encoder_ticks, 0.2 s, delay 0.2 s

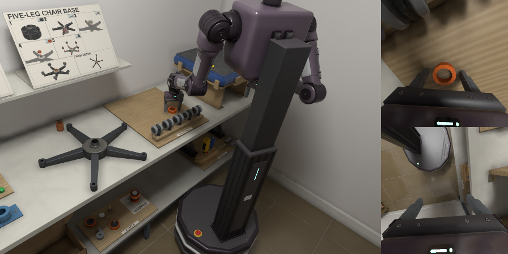R joints -41 2 -5 129 34 -87 46, 240 -245 176, 0 0 -100, 96 26 0, 110. L joints 11 0 -9 60 -4 -70 4, 479 165 23, 0 0 -100, 15 99 0, 78. Torso joints 900. Base. Camera -845 812 961, 70 -42 -58, -43 -89 13
1584,2071,1994,3510,2436,1057,2566,110,2175,2043,1946,2728,2002,1246,2098,78,900,0,0,2048

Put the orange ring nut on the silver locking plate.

1584,2071,1994,3510,2436,1057,2566,110,2173,2043,1947,2731,2001,1244,2097,38,900,0,0,2048
